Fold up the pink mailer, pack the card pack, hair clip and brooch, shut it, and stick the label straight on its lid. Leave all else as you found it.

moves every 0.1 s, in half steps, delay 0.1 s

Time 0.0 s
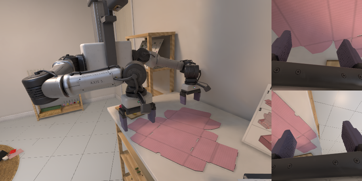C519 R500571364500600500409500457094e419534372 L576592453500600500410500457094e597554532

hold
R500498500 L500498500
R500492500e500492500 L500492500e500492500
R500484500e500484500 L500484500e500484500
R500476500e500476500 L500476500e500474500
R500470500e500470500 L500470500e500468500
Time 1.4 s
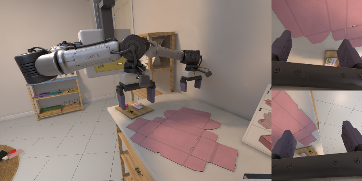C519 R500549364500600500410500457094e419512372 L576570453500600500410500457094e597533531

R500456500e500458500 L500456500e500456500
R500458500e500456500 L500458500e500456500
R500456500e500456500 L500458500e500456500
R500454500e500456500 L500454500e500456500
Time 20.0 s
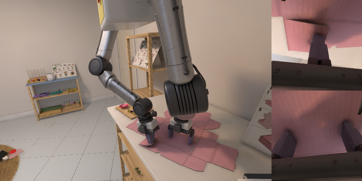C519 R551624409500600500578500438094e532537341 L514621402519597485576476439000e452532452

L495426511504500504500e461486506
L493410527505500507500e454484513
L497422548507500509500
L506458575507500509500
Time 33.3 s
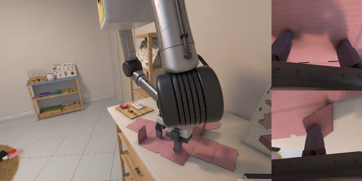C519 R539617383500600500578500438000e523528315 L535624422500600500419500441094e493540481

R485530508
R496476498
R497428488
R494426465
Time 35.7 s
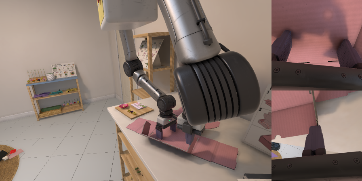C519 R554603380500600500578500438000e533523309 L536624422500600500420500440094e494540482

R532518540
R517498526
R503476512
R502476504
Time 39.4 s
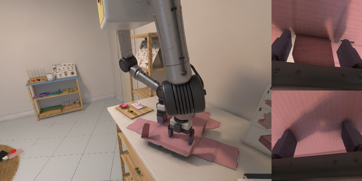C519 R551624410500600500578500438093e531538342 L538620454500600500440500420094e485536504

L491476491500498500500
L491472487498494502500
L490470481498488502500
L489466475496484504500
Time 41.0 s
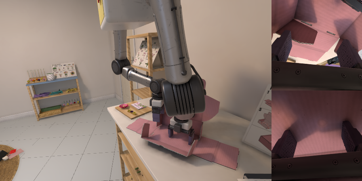C519 R551624410500600500578500438093e531538342 L526605433498600497463496407094e473538493

L489518489
L496516498
L498514502
hold
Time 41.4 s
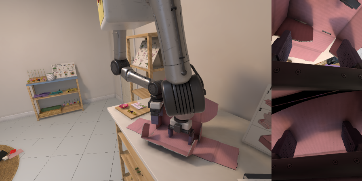C519 R551624410500600500578500438093e531537342 L525606431499600498463497407093e473538491

L498512504496500504500
R501512494
R501486494e508496485
R499454492500500500460
R499428492500498500460 L498514502
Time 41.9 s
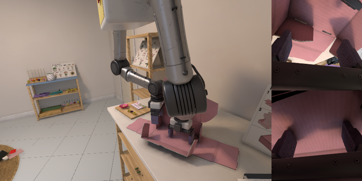C519 R552620409500600500578500438094e532537338 L525606431498600498463497407094e473539491

R497424490500498502460
R498424486
R498426480500500500500
R500436466
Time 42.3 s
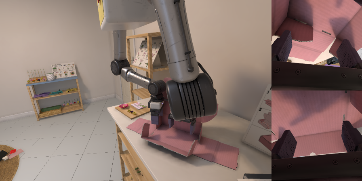C519 R551603406500600500579500439091e532534330 L525606431498600498463497407093e473538491

R504450450500498500460
R507472436500498500460
R508490428500498500460
R509500422500498500460
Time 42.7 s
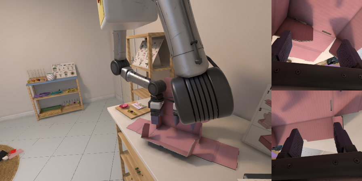C519 R552596393500600500580500440055e533528317 L525606431498600498463497407093e473538491

R509504422500500502460e509460439
R508506424500500500460
R510508431500498500463
R505522456
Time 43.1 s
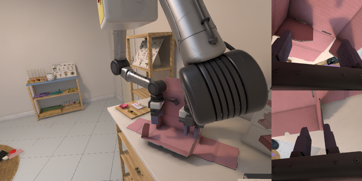C519 R554598377500600500580500440019e534520304 L525606431498600498464497407093e473538491

R505534489
R514526522
R530510542
R536516552
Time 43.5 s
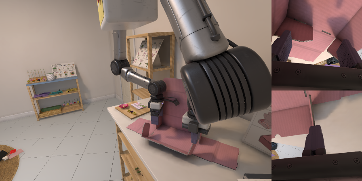C519 R558601379500600500580500440000e535522308 L525606431498600498464497407093e473538491

R534522552 L499512506
R527522543
R522520537
R522522537
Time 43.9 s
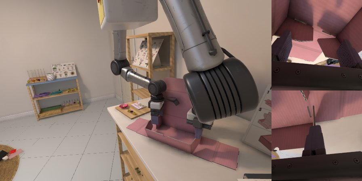C519 R565604388500600500580500441000e539527317 L525606431498600498464497407093e473538491

R522526535 L498512504496504504500
R512520521 L493512507494516503500
L489512509492528503500
L487512509490534503500
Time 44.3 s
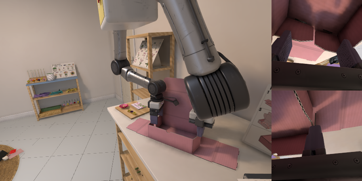C519 R569607393500600500580500441000e541529323 L524606432498600497455497411093e473538493

L487512509492534503500
L491516505500524498500
R498502496 L498518502507510495500
R507480489 L500516500504504496500
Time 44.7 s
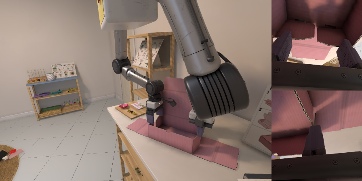C519 R569607393500600500580500441000e541529323 L522606433500600500441500419094e474538495

R524458481502500502540
R554464466504500504540
R578490452504500504540
R586512449502502502540
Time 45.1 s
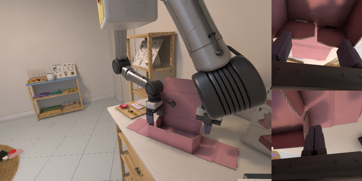C519 R579601387497600502580503441009e547525318 L522606433500600500441500420094e474538496

R580528453502500502540 L500514502
R562554465504500504540
R545572477502500504540
R521550490502500500540
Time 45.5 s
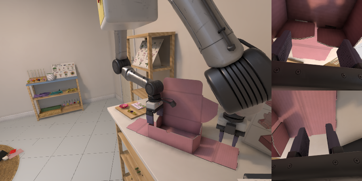C519 R593612379494600504580507440045e552524322 L522606433500600500440500420094e474538496

R506518497
R500502498
hold
hold
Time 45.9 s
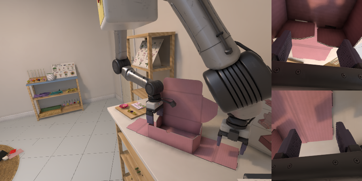C519 R594614379495600504580507440076e552525323 L522606433500600500440500420094e475538496

hold
R500536498
R500566498
R498554500
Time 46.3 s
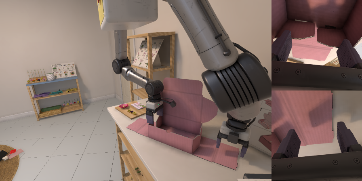C519 R594621379495600504580507440076e552527327 L522606433500600500440500420094e475538496

R500524500
R496508504
R489502509
R487498509
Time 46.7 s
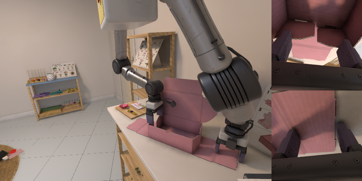C519 R593624379495600504580506440076e552528330 L522606433500600500440500420094e475537496

R491492505
R494482503
R491472505
R487464509
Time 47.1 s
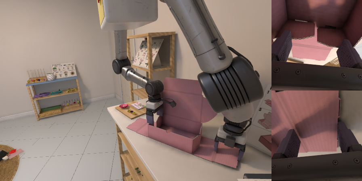C519 R593620380496600504580506440077e551527327 L522606433500600500440500420094e474538496

R481460512
R474460517
R474468517
R500496498
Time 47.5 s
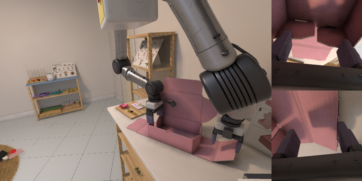C519 R590612382496600504580505440077e550526322 L522606433500600500440500420094e474537496

R529528475
R531554477
R513566489
R496546504
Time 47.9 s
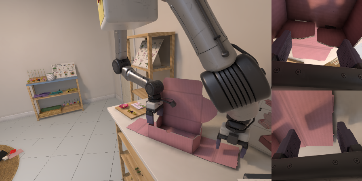C519 R594622379495600504580507441076e552527328 L522606433500600500440500420094e475538496

R491514505
R491486505
R487468507e500492478
R480454514498500500500e497488470
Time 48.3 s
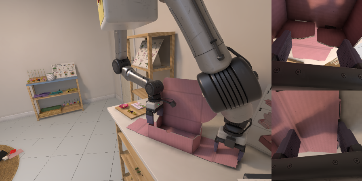C519 R593620380495600504580506440077e551527327 L522606433500600500440500420094e475537496

R467448524496500498500
R450452537494500495500
R441466542497500494460
R452500533498500498460
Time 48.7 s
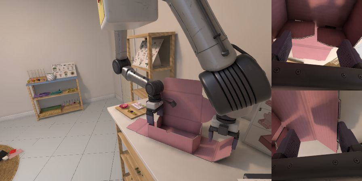C519 R585610386500600500580500440077e548527323 L522606432500600500440500420094e475538496

R476528515500500502460
R500526502502500502460
R509512493502500502460
R515502488500500500464
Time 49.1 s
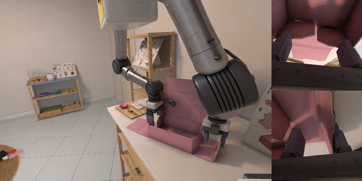C519 R583614387500600500580500440045e547528325 L522606432500600500440500420094e475538496

R515500488500500500500
hold
hold
R498502500
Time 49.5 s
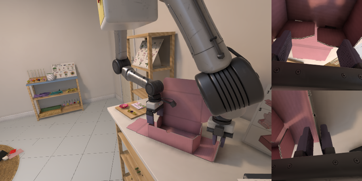C519 R586613385500600500580500440019e548527324 L522606432500600500440500420094e475538496

R498502500500500500481
hold
hold
hold
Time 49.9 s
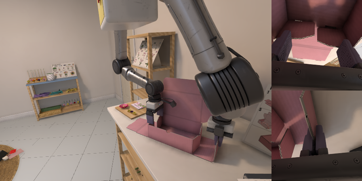C519 R586613385500600500580500440003e548527324 L522606432500600500440500420094e475538496

hold
hold
R498482500
R494462503
R485444510
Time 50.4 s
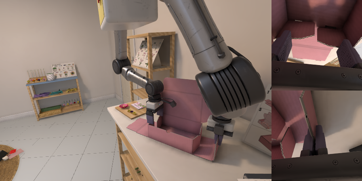C519 R585609386500600500580500440002e548526322 L522606432500600499440500420094e475538496

R476436517
R458436532
R441444544
R427462554
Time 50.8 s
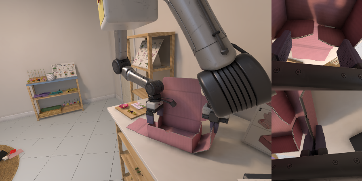C519 R578596391501600499580499440002e546526319 L523606432501600499440500420094e475538495

R429478554502500502514
R452490537
hold
R496502504
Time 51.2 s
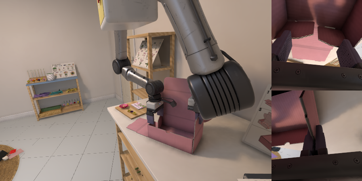C519 R569593398501600499580499440003e543528322 L523606432501600499440500420094e475538495

hold
R498500502
R502494498502500502500
R518466486507500511500
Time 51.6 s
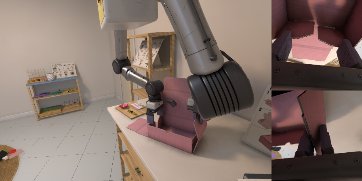C519 R568592398500600500580500440016e543528322 L523606432501600499440500420094e475538496

R535444472514500520500
R557458456518500522500
R568488447518500522500
R573510444518500522500
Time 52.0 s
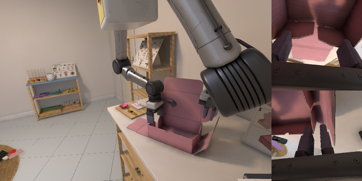C519 R579585390485598511579519441016e549521314 L523606432501600499440500420094e475538496

R573518446518500522500
R568532449518500522500
R557550456517500524500
R538572470517500524500
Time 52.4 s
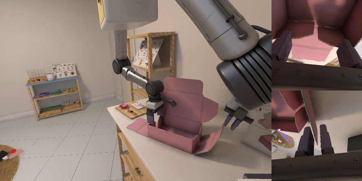C519 R594592379467592524573540445016e556518314 L523606432501600499440500420094e475538496

R522580484516500520500
R505554494511500511500
R500520500
R498504498
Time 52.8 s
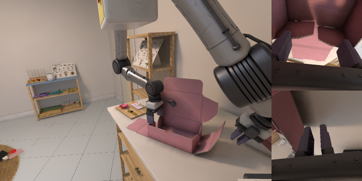C519 R597603377459585532569552449016e558522322 L523606432501600499440500420094e475538495

R498500500498500500500
R498500500
R496502502500500500540
R478506516502500504540
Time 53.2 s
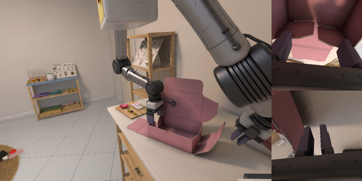C519 R597603377459586531569552449016e558522322 L523606432501600499440500420094e475538495

R456510531503500506540
R436504549504500504540
R425496556502500500540
R432506551
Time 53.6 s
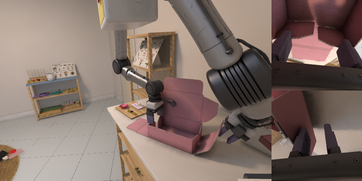C519 R585604386457584533567554450040e552525322 L523606432501600499440500420094e475538495

R445520540
R458522532496500496500
R463518528493500491500
R465510524488500485500
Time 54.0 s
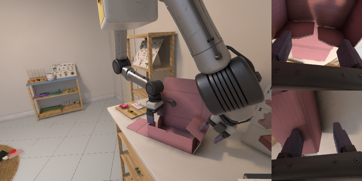C519 R575607393459586531569551449062e548528324 L523606432501600499440500420094e475538495

R465502524484500480500
R465496524482500480500
R465494524484500480500
R465496526486500480500
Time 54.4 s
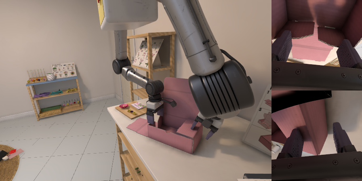C519 R568606398472594521575535444062e543529324 L523606432501600499440500420094e475538496

R465502524488500485497
R478512516489500487500
R491524505491500487492
R500530498489500487500
